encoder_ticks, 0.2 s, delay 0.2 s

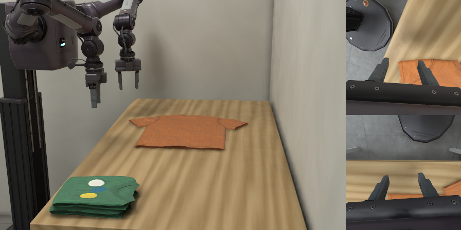R joints 122 43 -125 136 -65 8 163, 326 -157 953, 0 0 -100, -25 97 0, 60. L joints 121 47 -127 137 -67 5 114, 326 183 943, 1 0 -100, 86 50 0, 60. Torso joints 735. Base. Camera 1101 -1743 1393, -27 92 -27, 96 28 -1
3441,2541,627,3601,1303,2136,3903,60,3430,2588,608,3605,1289,2107,3344,60,735,0,0,2048

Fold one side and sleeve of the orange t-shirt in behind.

3440,2538,627,3599,1303,2137,3903,60,3430,2589,606,3603,1289,2107,3341,60,735,61,-63,2113
